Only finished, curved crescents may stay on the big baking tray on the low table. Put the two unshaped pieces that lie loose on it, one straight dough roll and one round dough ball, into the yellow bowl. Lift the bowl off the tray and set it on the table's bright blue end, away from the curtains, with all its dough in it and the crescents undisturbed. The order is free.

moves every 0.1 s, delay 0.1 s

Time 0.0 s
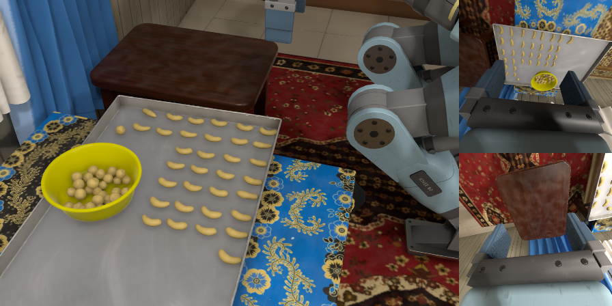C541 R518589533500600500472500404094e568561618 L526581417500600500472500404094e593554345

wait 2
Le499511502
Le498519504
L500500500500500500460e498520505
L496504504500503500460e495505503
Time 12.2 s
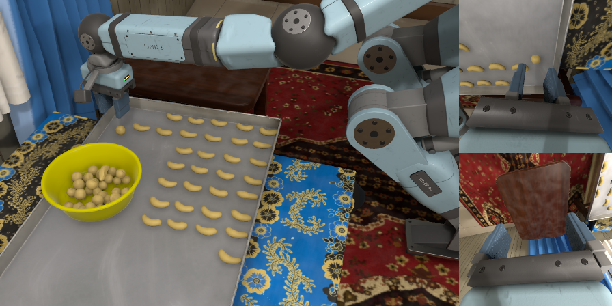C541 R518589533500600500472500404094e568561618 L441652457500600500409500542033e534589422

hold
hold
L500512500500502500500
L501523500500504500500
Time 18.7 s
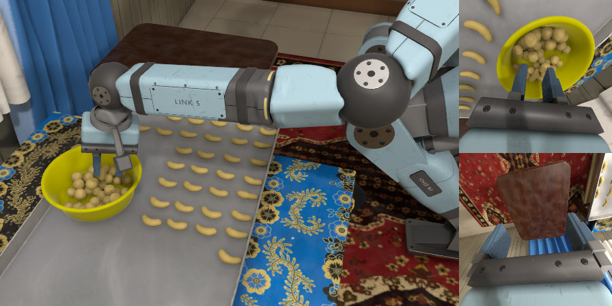C541 R518589533500600500472500404094e568561618 L449649409476597495405475481028e555589382

L529498513498500514500
L525499511499501511500
L518500508499501508500
L509501504
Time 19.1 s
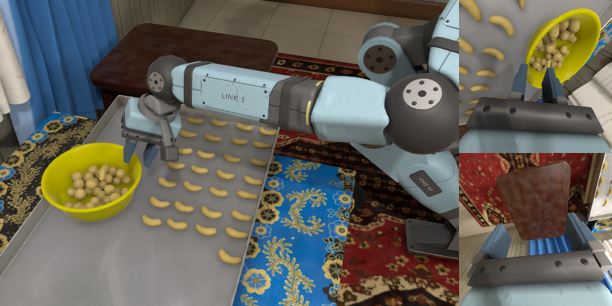C541 R518589533500600500472500404094e568561618 L460647414458590491411457482028e568588370

hold
hold
L494511499500500500500
L488522498
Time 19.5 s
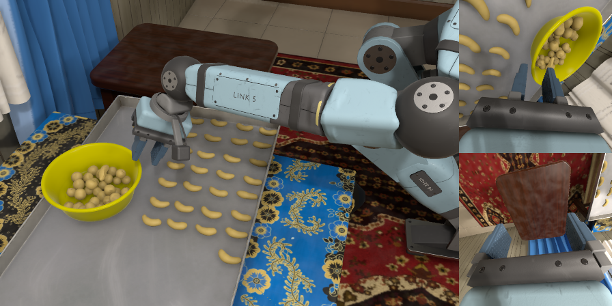C541 R518589533500600500472500404094e568561618 L464648415453588491414453483028e569588369

L487525498
L488522497
L491517498
L494512499
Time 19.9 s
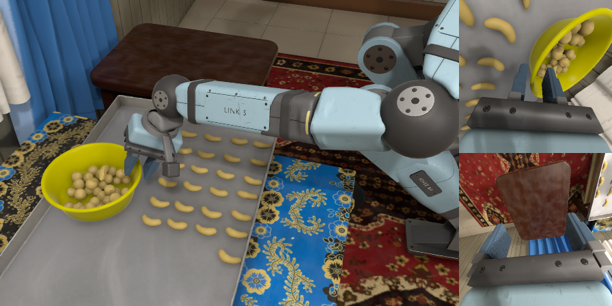C541 R518589533500600500472500404094e568561618 L458657414454588491414453483028e567593374

L497506499
hold
hold
L500500500500500500479
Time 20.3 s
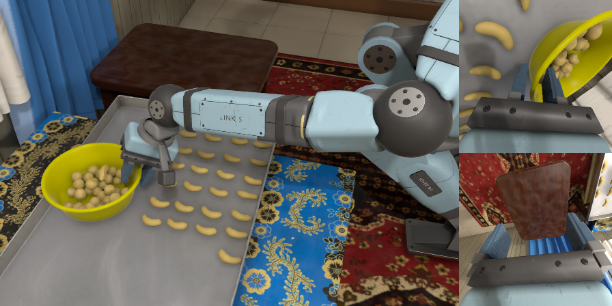C541 R518589533500600500472500404094e568561618 L457661414453588491414453483028e566595376

hold
hold
L499499500
L499498500
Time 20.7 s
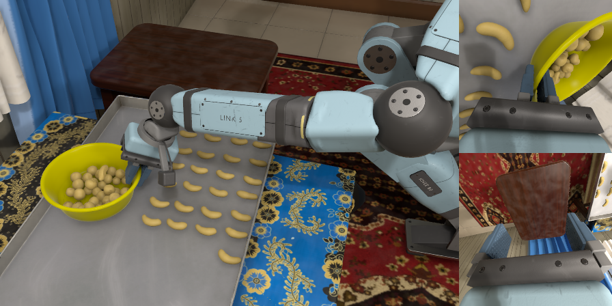C541 R518589533500600500472500404094e568561618 L457661414454588491414453483010e566595376

L499492500
L499485500
L500478500
L500473500
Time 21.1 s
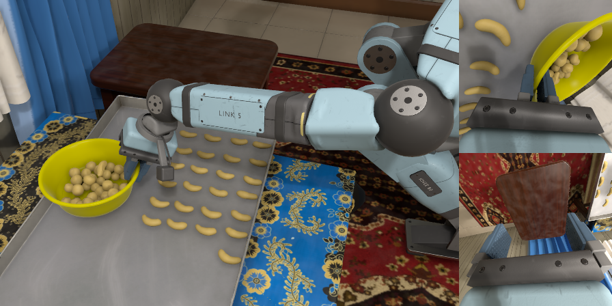C541 R518589533500600500472500404094e568561618 L457657414454588491413453483010e566594376

L500474499
L500480500
L500489500
hold
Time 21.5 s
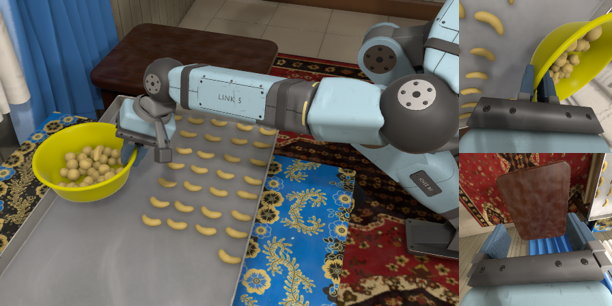C541 R518589533500600500472500404094e568561618 L457647414454588491413453483010e566590373

hold
L516499496
L532498491
L541498488
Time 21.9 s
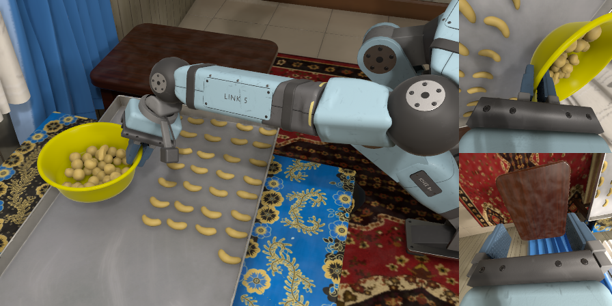C541 R518589533500600500472500404094e568561618 L460647413454588491413453483010e568588370

L544498488
L546499487
L546498487
L546498487
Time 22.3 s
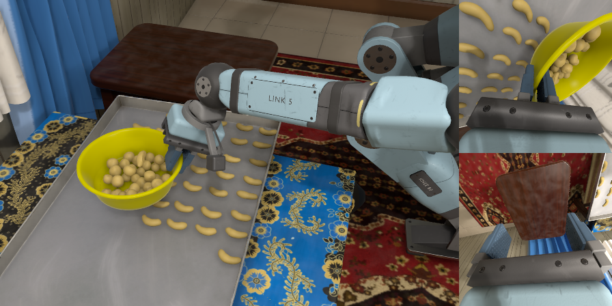C541 R518589533500600500472500404094e568561618 L481647407454588491414453483010e579579358

L546498487
L546499487
L545499487
L546498486
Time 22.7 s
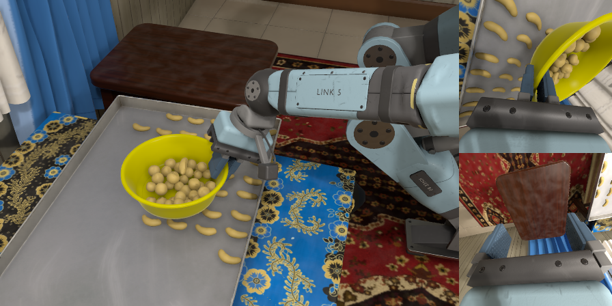C541 R518589533500600500472500404094e568561618 L501646402453588491414453483010e588562348

L546498487
L546499487
L546499487
L546498487
